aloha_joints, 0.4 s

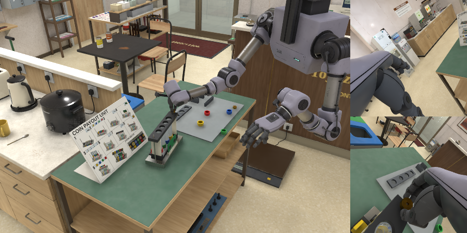R joints 41 -6 47 -36 -110 123, 559 -315 205, 1 -3 -100, -55 -83 1, 20, tips 14 29 123, 22 64 125, 5 63 125, -12 43 55, -28 40 51. L joints 0 12 138 7 -80 11, 471 293 367, 34 -3 -94, -94 -3 -34, 96, tips 15 12 123, 26 -105 124, 5 -106 125, -16 -106 122, -40 -102 103. Torso joints 669. Base. Camera 1145 1072 1116, -34 -78 -53, -91 41 -3
[0.000, 0.202, 2.402, 0.123, -1.403, 0.191, 1.00, 0.015, 0.012, 0.123, 0.026, -0.105, 0.124, 0.005, -0.106, 0.125, -0.016, -0.106, 0.122, -0.040, -0.102, 0.103, 0.723, -0.107, 0.815, -0.637, -1.913, 2.149, 0.21, 0.014, 0.029, 0.123, 0.022, 0.064, 0.125, 0.005, 0.063, 0.125, -0.012, 0.043, 0.055, -0.028, 0.040, 0.051, 0.669, 0.000, 0.000, 0.000]

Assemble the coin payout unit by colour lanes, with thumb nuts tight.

[-0.001, 0.203, 2.403, 0.124, -1.404, 0.191, 1.00, 0.015, 0.012, 0.123, 0.026, -0.105, 0.124, 0.005, -0.106, 0.125, -0.016, -0.106, 0.122, -0.040, -0.102, 0.103, 0.753, -0.101, 0.761, -0.607, -1.935, 2.220, 0.05, 0.016, 0.043, 0.119, 0.022, 0.057, 0.123, 0.005, 0.056, 0.122, -0.012, 0.043, 0.055, -0.027, 0.040, 0.051, 0.669, 0.000, 0.000, 0.000]
